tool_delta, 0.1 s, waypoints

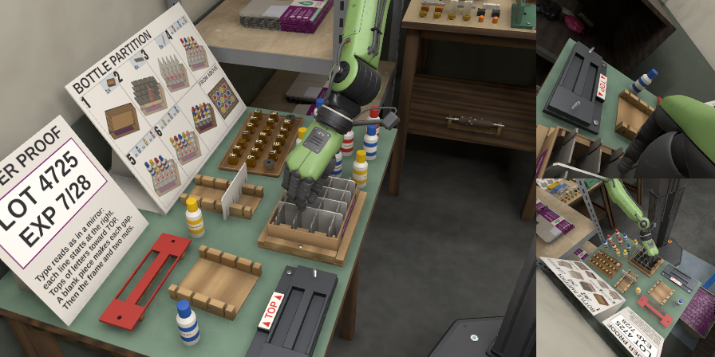R 38 607 698, -16 99 4, -63 -7 -77, 4, tips 15 33 125, 16 60 125, 7 43 74, -10 41 66. Base. Camera 688, -3 62 78, 100 5 0

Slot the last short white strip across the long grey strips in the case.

R480503487505494526501t500500500i500500500m500500500r500500500 B500500500
